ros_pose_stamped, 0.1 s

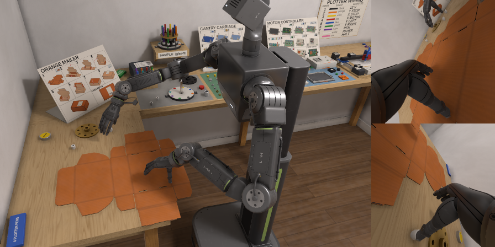R 603 -256 903, 30 -5 -95, 42 90 8, 81, tips 13 -11 103, 18 89 104, 3 90 105, -11 90 102, -24 88 86. L 423 93 882, 26 7 -96, -79 59 -17, 81, tips 13 11 103, 18 -89 104, 3 -90 105, -11 -90 102, -24 -88 86. Base. Camera 522 986 1769, -18 -80 -57, -98 22 1
right_pose: {position: {x: 0.6032, y: -0.2560, z: 0.9027}, orientation: {x: 0.219, y: 0.963, z: 0.007, w: 0.155}}
right_gripper: {position: 0.0806}
right_thumb: {thumb_x: 0.0126, thumb_y: -0.0106, thumb_z: 0.1032}
right_index: {index_x: 0.0177, index_y: 0.0892, index_z: 0.1042}
right_middle: {middle_x: 0.0033, middle_y: 0.0897, middle_z: 0.1053}
right_ring: {ring_x: -0.0105, ring_y: 0.0900, ring_z: 0.1022}
right_little: {little_x: -0.0236, little_y: 0.0879, little_z: 0.0857}
left_pose: {position: {x: 0.4228, y: 0.0926, z: 0.8822}, orientation: {x: -0.452, y: 0.882, z: -0.029, w: 0.130}}
left_gripper: {position: 0.0806}
left_thumb: {thumb_x: 0.0126, thumb_y: 0.0106, thumb_z: 0.1032}
left_index: {index_x: 0.0181, index_y: -0.0890, index_z: 0.1043}
left_middle: {middle_x: 0.0033, middle_y: -0.0896, middle_z: 0.1052}
left_ring: {ring_x: -0.0105, ring_y: -0.0901, ring_z: 0.1021}
left_little: {little_x: -0.0237, little_y: -0.0879, little_z: 0.0857}
base: {forward: 0.0000, left: 0.0000, turn_left: 0.000}

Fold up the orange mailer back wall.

right_pose: {position: {x: 0.6287, y: -0.2676, z: 0.9056}, orientation: {x: 0.162, y: 0.978, z: 0.082, w: 0.106}}
right_thumb: {thumb_x: 0.0125, thumb_y: -0.0103, thumb_z: 0.1033}
right_index: {index_x: 0.0184, index_y: 0.0885, index_z: 0.1044}
right_middle: {middle_x: 0.0033, middle_y: 0.0896, middle_z: 0.1053}
right_ring: {ring_x: -0.0106, ring_y: 0.0899, ring_z: 0.1022}
right_little: {little_x: -0.0236, little_y: 0.0878, little_z: 0.0858}
left_pose: {position: {x: 0.3975, y: 0.0418, z: 0.8767}, orientation: {x: -0.456, y: 0.880, z: -0.113, w: 0.074}}
left_thumb: {thumb_x: 0.0126, thumb_y: 0.0104, thumb_z: 0.1033}
left_index: {index_x: 0.0187, index_y: -0.0884, index_z: 0.1049}
base: {forward: 0.0000, left: 0.0001, turn_left: 0.000}
